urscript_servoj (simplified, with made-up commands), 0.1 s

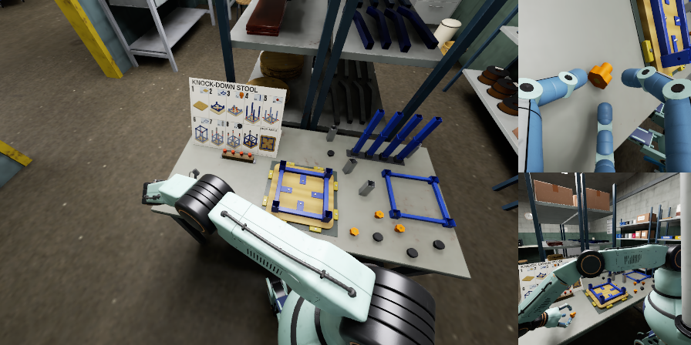R joints -46 78 49 -43 93 -146, 434 277 45, 8 -82 -56, -88 -32 35, 41, tips 0 -29 146, 24 14 146, -25 15 146. Torso joints 267. Base. Camera 42 195 783, 54 -12 -84, -21 -98 0
servoj([-0.8016, 1.3634, 0.8560, -0.7559, 1.6262, -2.5491])
rq_move(181)
set_thumb([0.000, -0.029, 0.146])
set_index([0.024, 0.014, 0.146])
set_middle([-0.025, 0.015, 0.146])
set_torso([0.267])
set_base([0.000, 0.000, 0.0000])

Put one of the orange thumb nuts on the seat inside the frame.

servoj([-0.8082, 1.3915, 0.8264, -0.7697, 1.6599, -2.6263])
rq_move(182)
set_thumb([0.000, -0.030, 0.146])
set_middle([-0.025, 0.014, 0.146])
